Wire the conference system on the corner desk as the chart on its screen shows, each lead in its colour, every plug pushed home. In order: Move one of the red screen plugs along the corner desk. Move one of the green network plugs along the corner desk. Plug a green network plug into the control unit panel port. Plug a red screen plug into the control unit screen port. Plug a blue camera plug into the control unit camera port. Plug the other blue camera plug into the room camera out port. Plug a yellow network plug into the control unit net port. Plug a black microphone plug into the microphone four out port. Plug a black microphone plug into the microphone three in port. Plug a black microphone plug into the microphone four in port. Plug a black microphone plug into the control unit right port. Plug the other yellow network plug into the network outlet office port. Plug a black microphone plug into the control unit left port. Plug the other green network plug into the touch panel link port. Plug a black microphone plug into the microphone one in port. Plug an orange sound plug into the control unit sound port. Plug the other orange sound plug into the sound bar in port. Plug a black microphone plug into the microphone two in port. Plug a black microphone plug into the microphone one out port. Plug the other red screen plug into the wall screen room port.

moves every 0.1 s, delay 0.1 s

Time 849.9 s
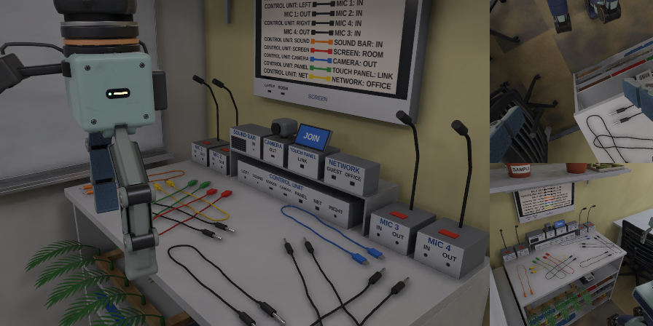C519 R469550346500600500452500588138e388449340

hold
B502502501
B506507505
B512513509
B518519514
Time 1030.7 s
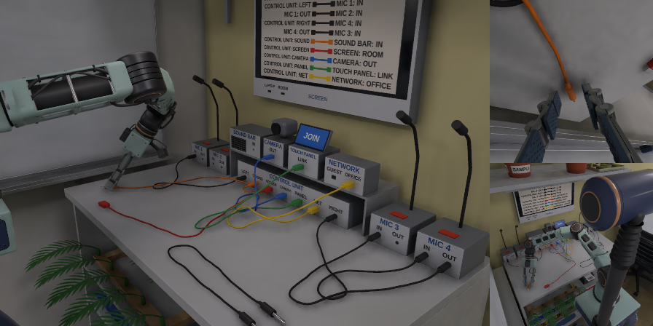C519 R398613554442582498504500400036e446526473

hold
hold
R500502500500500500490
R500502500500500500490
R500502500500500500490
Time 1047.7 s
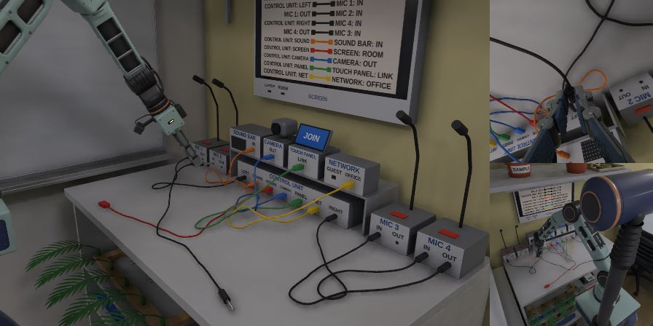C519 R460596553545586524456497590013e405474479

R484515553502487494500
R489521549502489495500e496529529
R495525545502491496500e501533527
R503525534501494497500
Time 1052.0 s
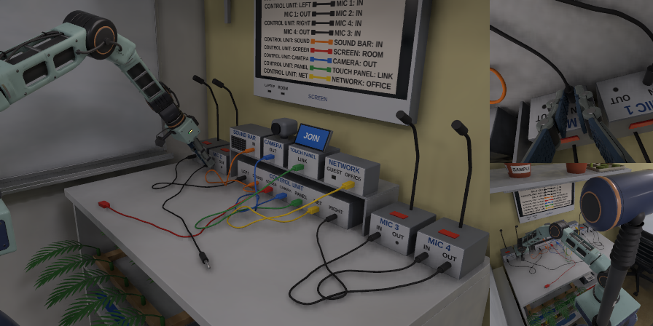C519 R466611593545582536437500578013e413506498

R502501500
hold
hold
R500500500500500500500
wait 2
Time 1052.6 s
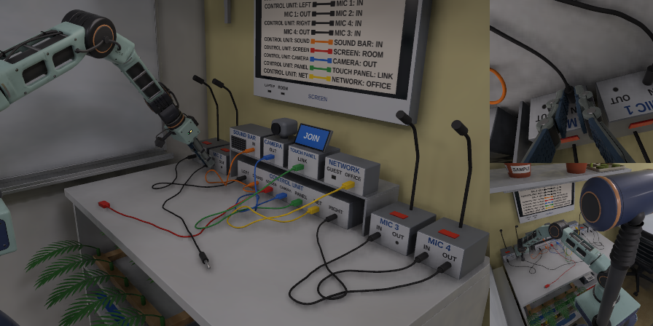C519 R466611593545581537437500577013e413505498

hold
hold
R500500500500500500523
hold
hold
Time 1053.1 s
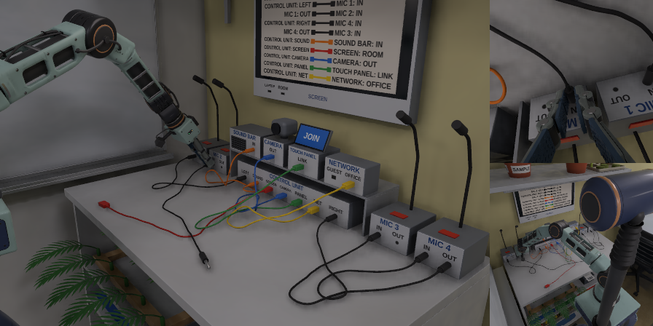C519 R466611593545582537437500577015e413505498

hold
hold
hold
R497494497501501499500
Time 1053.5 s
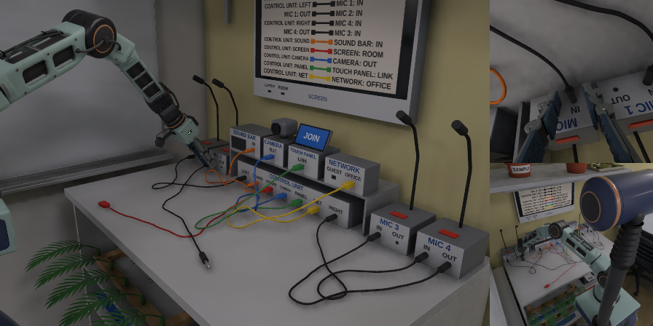C519 R466611593545581537437500577036e413505498

R491483491
R488473481500502500500
R489468468500506503500
R494472457499511506500
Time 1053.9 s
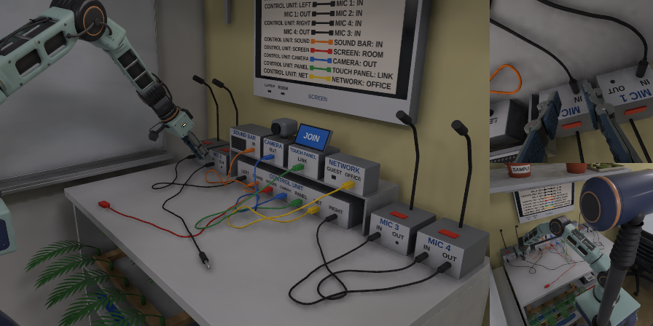C519 R462603587546581536439500579036e409496495

R500480448499516508500
R505490445499520510500
R506495443498522510500
R506498442498523509500e506484478
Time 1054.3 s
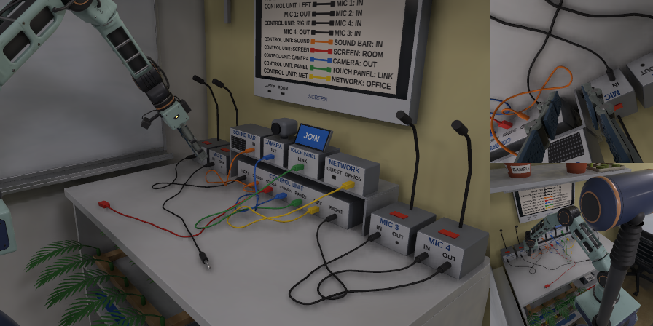C519 R462595564544586524461494592036e408481484

R506500443497524508500e506487481
R506501443497525507500e504489484
R506501443497526506500
R506501443497525505500
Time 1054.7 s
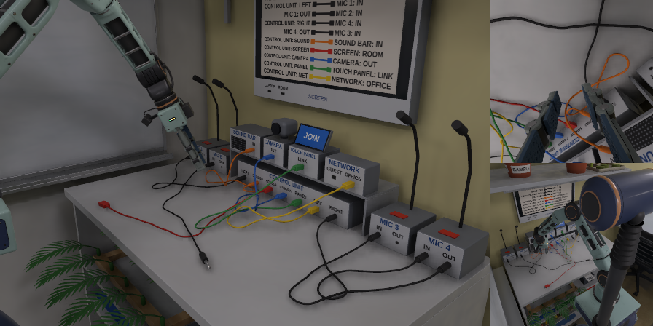C519 R465594540540591507497494600036e409474475

R506501443496525504500
R507501442496526502500
R506500442496526501500
R505501444496524500500
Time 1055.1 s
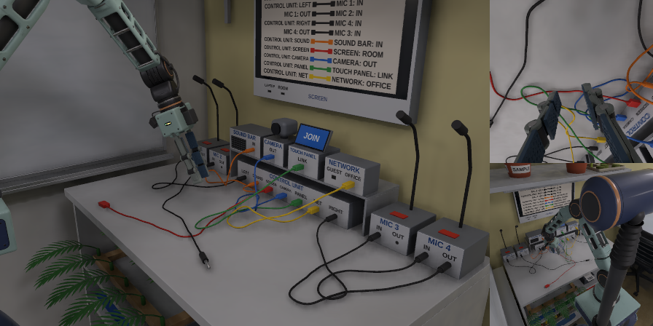C519 R468595515535593488535499594036e409470470

R506501444495525499500
R507501445494524498500e503500495
R506501443494524496500e504500495
R506503444495523495500
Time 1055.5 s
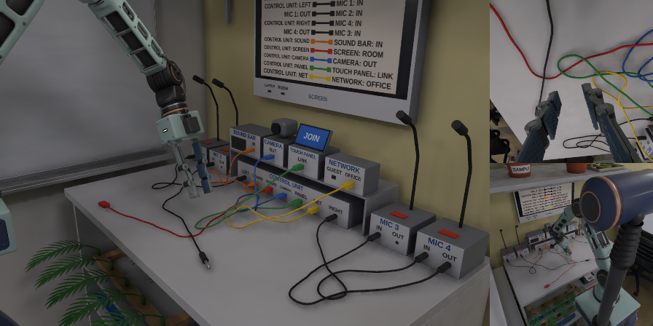C519 R471595490529591469567504574036e409468467

R506505445494523495500
R506508447494521494500
R505512450495518494500
R504512458496514495500
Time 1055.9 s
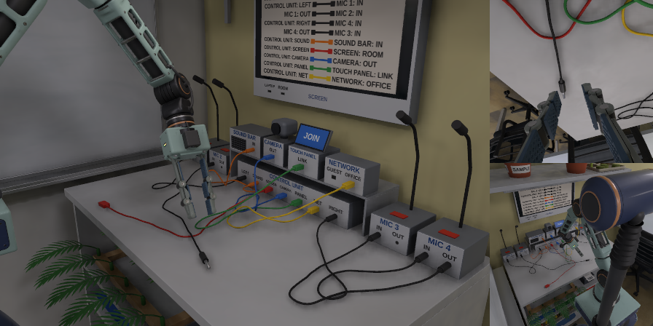C519 R474598466524585454588502548036e411469466

R504511469496509496500
R502507483497505497500
R500503493
hold
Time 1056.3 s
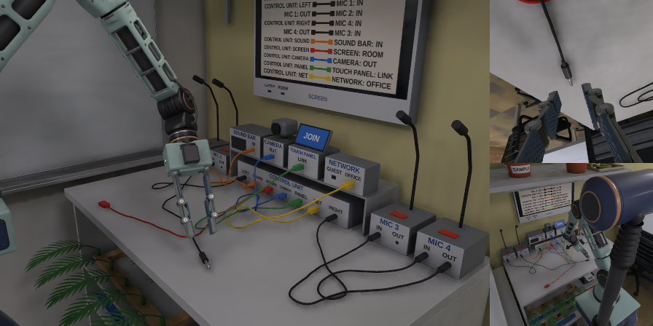C519 R475602454522582447593499536036e414473468

hold
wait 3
R501500501
hold
hold
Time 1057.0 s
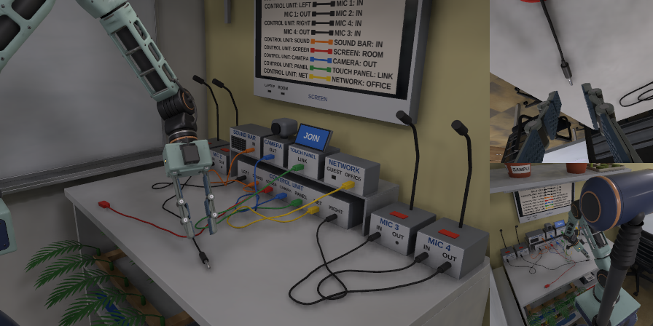C519 R475602454522582447593499537036e414473469

hold
R500513500
R500526500500500501500
R501528500
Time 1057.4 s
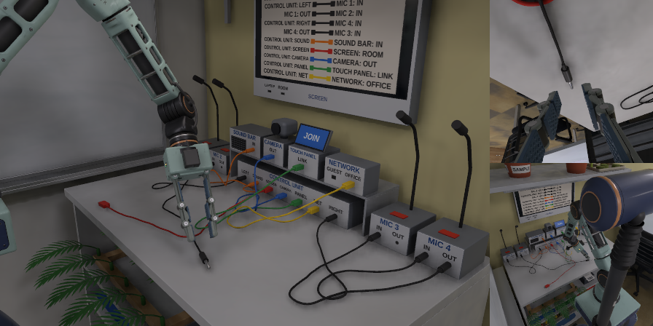C519 R475606454522582447593499537036e415474470

R501523499e512515507
R500516499500500500500
R500510499
R500505500
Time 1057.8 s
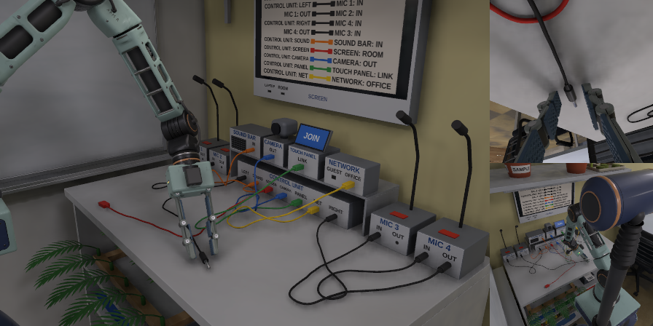C519 R476615454521582446593500536036e420481474

hold
hold
R500502500500500500464
hold
hold
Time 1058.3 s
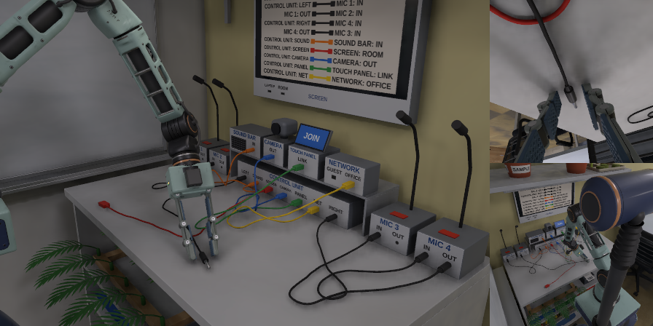C519 R476615454521582446593500536036e421482474

hold
hold
hold
R501502501
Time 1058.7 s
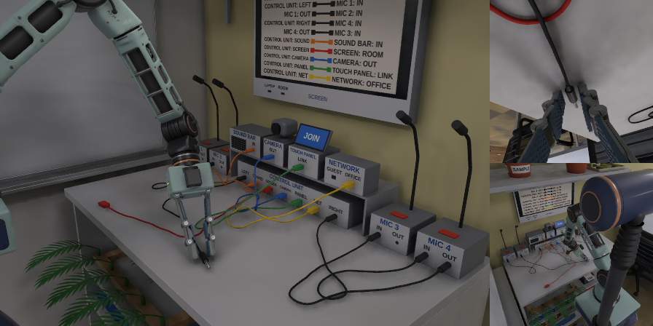C519 R475615454520582446593501536018e421482474

hold
R500494502
R499481505501499500500
R496473516502495502500
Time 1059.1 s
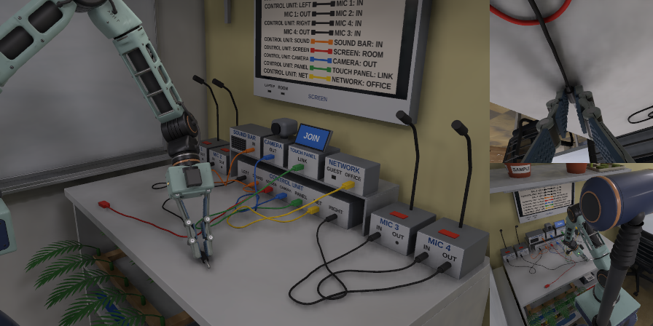C519 R476614454521582446593500536013e420481474

R491476534504489505500
R488484548504484506500
R487492553505481506500
R487497555505480506500
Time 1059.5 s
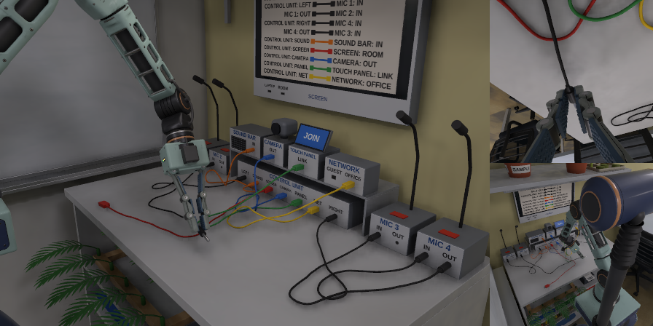C519 R472604467524586454586503550013e414473470

R488499555505480506500e496498500
R488500555505479505500e498499500
R488500554505479504500
R487499555505478503500
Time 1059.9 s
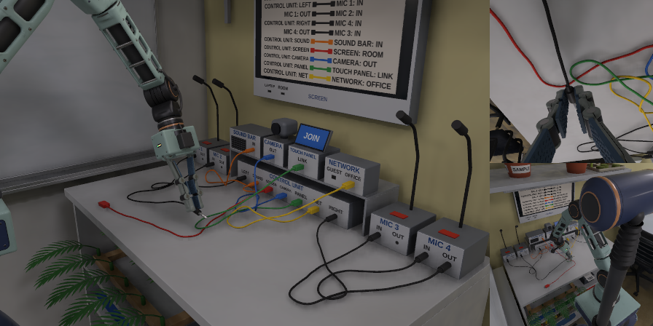C519 R466603491528591468566505575013e411472471

R487500554505478502500
R488500555505478501500
R488500555504479500500
R487499554503479499500
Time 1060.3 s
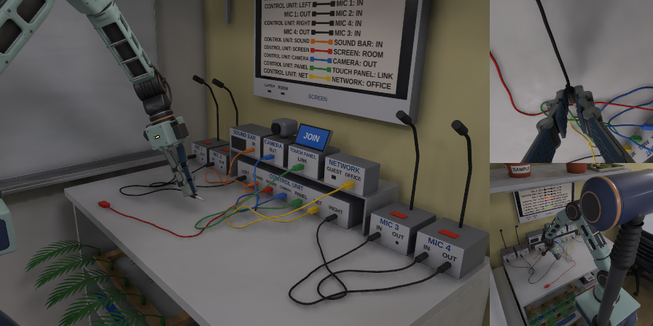C519 R460603516533593485537501593013e409473474

R487499555504478498500e498507511
R487500556504478497500
R488500554503478497500
R487500555503478496500
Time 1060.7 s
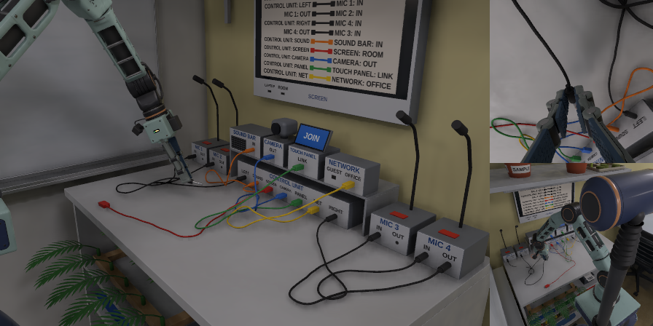C519 R455603540538593501506496600013e407477480

R488500554503479494500
R487500556503479493500
R487500555502479493500e494516518
R488500554502480492500e495518518
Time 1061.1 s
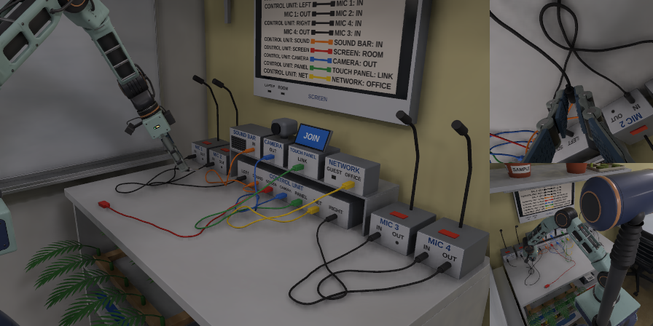C519 R448603564542589517473494596013e404483488

R489501555502480491500
R492505553502481491500
R497510549502484492500
R504514538501489494500
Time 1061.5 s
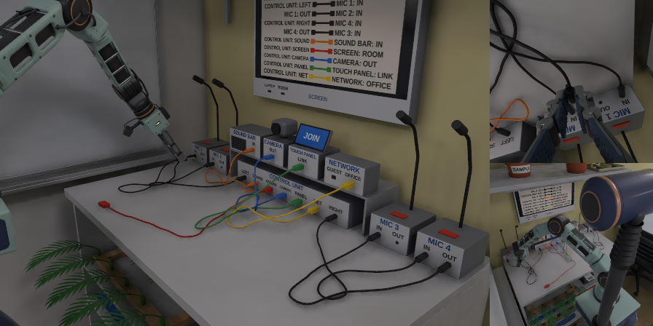C519 R443604588545584532445498583013e401492497

R509516522501495496500
R509513510
R505506502
hold
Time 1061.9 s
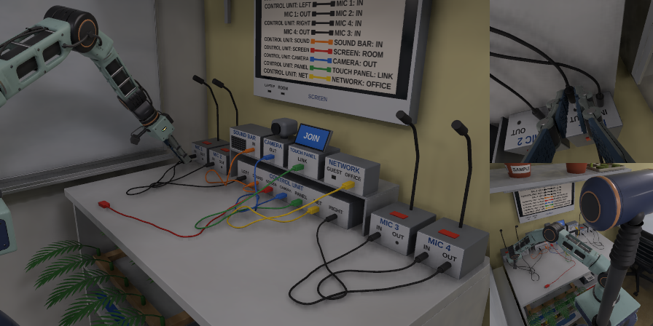C519 R445611600546581537437500577013e401503503

hold
R501500500
R502500500
R504501500500500501500
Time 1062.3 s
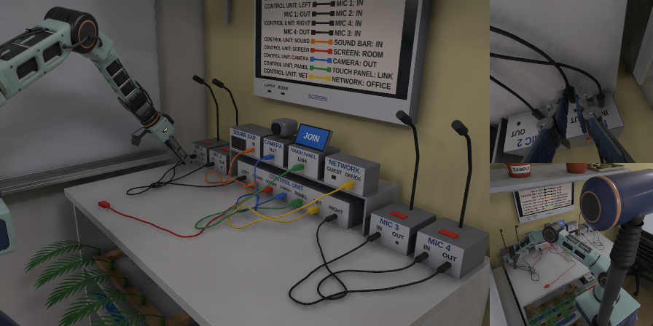C519 R446611600546580538437500577013e401503503

R505501500
R505501501499500501500
R505501502
R505501503
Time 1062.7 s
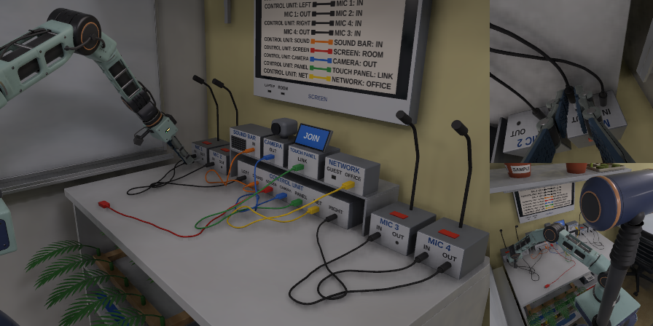C519 R448611600545581537437500577013e403504503

R504500503
R504499504
R504500503
R505500503
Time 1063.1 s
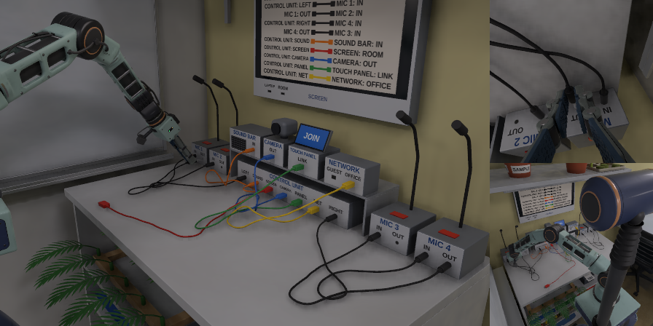C519 R450611601545581537437500577013e405506503

R506500503
R505501503
R505500503
R506500504
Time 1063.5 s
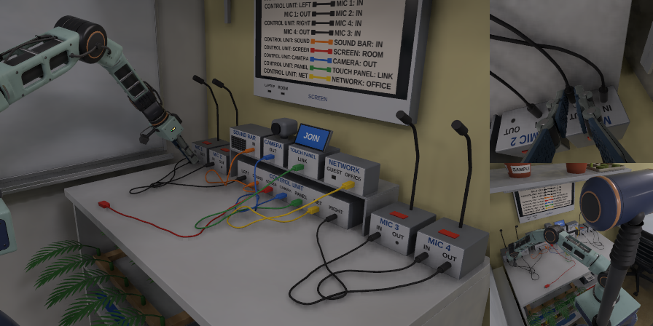C519 R451611603545581537437500577013e406508503

R506500504
R506500504
R506500504
R507500505
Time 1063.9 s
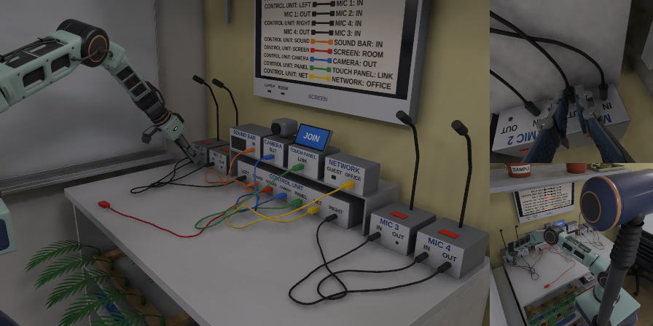C519 R453611604545582537437500577013e407510504

R508500506
R509500506
R510500507
R510501507
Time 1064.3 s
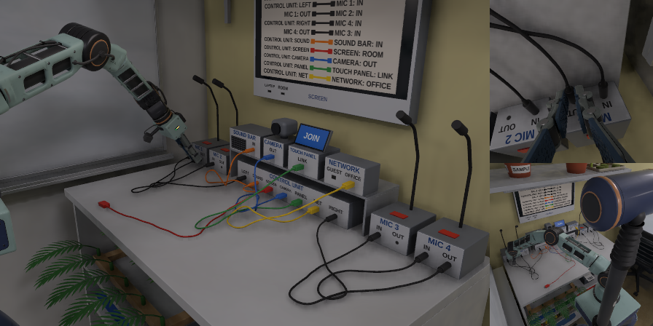C519 R454611605544582536437500577013e407513504

R510501507
R509501506
R501502501500500500500
R501501500501500499500
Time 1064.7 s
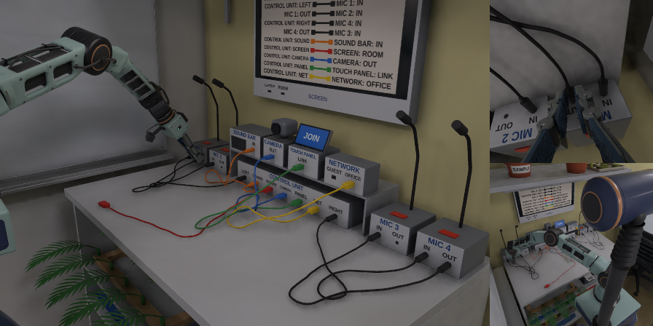C519 R455611606544582536437500577013e408515505

hold
hold
hold
hold
R500500500
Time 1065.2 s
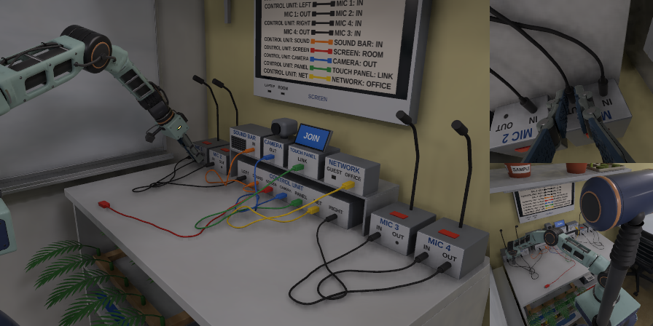C519 R455611606545582536437500577013e408514504

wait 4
R500500500500500500524
hold
hold
hold
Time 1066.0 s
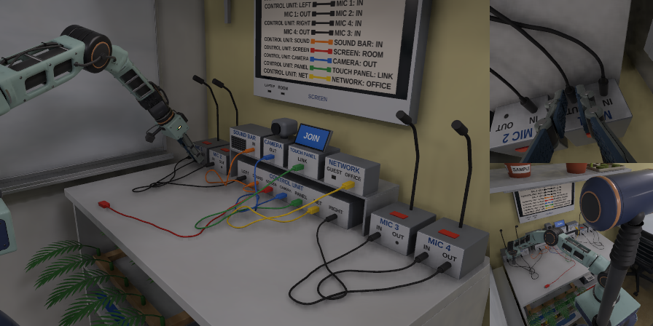C519 R455611606545582536437500578022e408513504

hold
hold
R497495498
R492484492501499499500
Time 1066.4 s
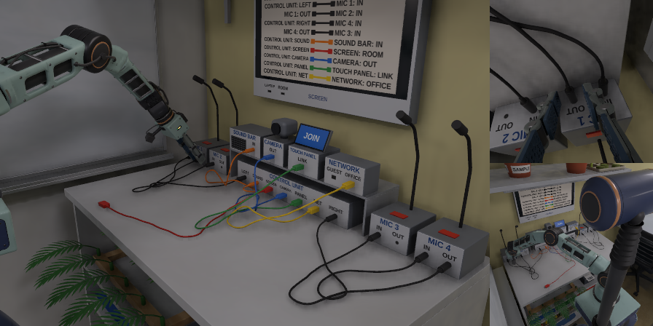C519 R455611606545582536437500577037e408513504

R485476483499496500500
R477476470496490502500
R474482460493483504500
R476491456492479504500
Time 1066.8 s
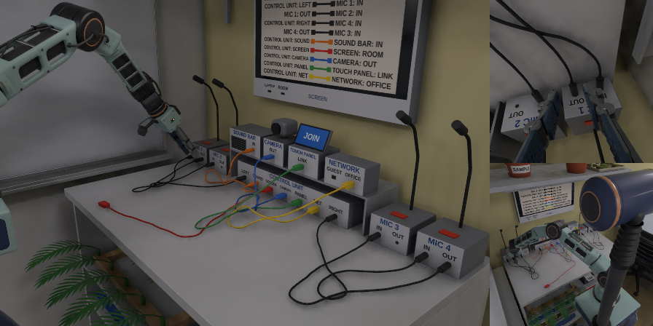C519 R449602598541582539431501572037e406498498

R478498456492477505500
R478502458493476505500e531482460
R478502458495475505500
R478502457496474505500
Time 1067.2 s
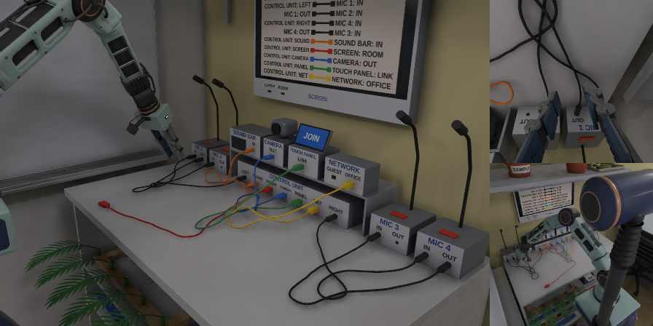C519 R439600579524588541411503545037e415484482

R478502457497474504500
R479502458499475504500
R478503457500474505500
R478503457501474505500e542519445
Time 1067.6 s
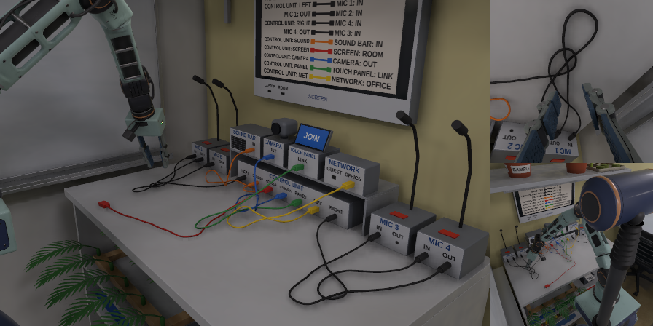C519 R429600561503590543400499509037e428480463

R479502459503475504500e539525444
R478502458505475504500
R478502458506475504500
R478502457507475504500
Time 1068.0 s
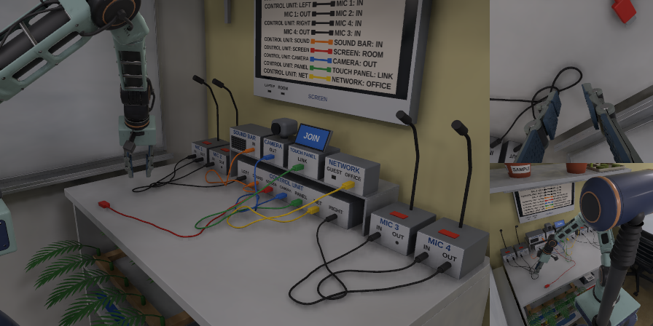C519 R420601542482588544404495471037e443489440

R479502459509476504500
R480502462509478504500
R482502467509481503500e511547450
R486501476507486502500e506538462
